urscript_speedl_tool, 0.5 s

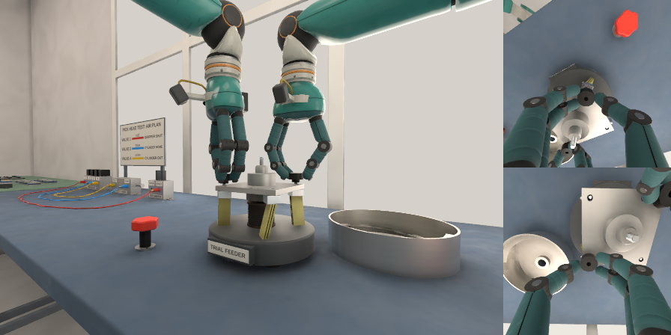R 81 13 394, 0 100 0, -87 0 49, 20, tips 0 -17 146, 12 21 147, -12 20 147. L -45 14 369, 1 100 0, -44 0 90, 20, tips 0 19 146, 12 -18 146, -12 -18 146. Base. Camera 145, 0 2 100, 100 0 0

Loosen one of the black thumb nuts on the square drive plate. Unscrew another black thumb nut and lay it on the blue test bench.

speedl(in_tool([-0.003, 0.002, 0.001, 0.00, 0.00, -1.93]), a=5) # right
rq_move(251) # right
set_thumb([0.000, 0.014, -0.005]) # right
set_index([0.000, -0.013, -0.004]) # right
set_middle([0.000, -0.012, -0.003]) # right
speedl(in_tool([-0.004, -0.003, -0.006, 0.01, 0.00, 1.92]), a=5) # left
rq_move(204) # left
set_thumb([0.000, 0.002, 0.001]) # left
set_index([0.000, 0.000, 0.000]) # left
set_middle([0.000, -0.003, 0.001]) # left
set_base([0.000, 0.000, 0.000])
